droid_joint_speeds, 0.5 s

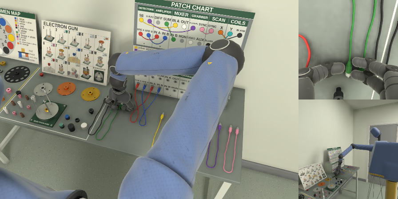R joints 94 16 -115 101 -57 -10 86, 753 70 856, 18 13 -97, 5 99 14, 13, tips 0 -19 158, 15 17 160, -15 17 160. Torso joints 752. Base. Camera 24 -310 1843, 63 19 -75, 29 -96 0

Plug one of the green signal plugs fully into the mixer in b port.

[0.00, 0.00, 0.00, 0.00, 0.00, 0.00, 0.00, 0.97, 0.000, 0.005, 0.000, 0.000, -0.017, 0.000, 0.000, -0.004, -0.001, 0.000, 0.000, 0.000, 0.000]
